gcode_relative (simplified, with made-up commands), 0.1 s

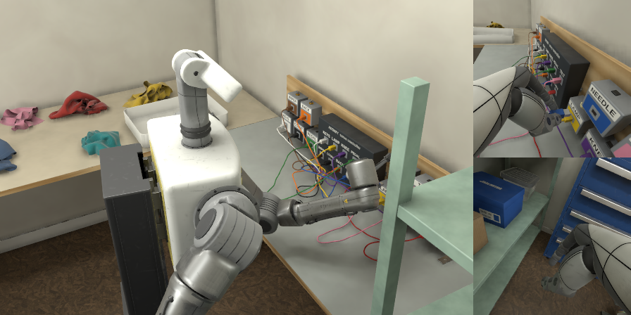R 234 -419 762, 26 5 -96, 17 -99 0, 12, tips 15 30 134, 16 71 135, 7 47 80, -11 43 71. L 632 219 986, 63 11 -77, 18 -98 0, 0, tips 17 -40 133, 18 -63 135, 7 -48 68, -11 -46 60. Base. Camera -100 -980 1916, 20 83 -52, 96 -26 -4

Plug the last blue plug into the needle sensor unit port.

T1 G91 G1 X0.0 Y0.0 Z0.0 A0.1 B0.1 C0.0 S12.1
T2 G91 G1 X10.1 Y-2.2 Z-1.8 A0.1 B0.1 C1.2 S0.0
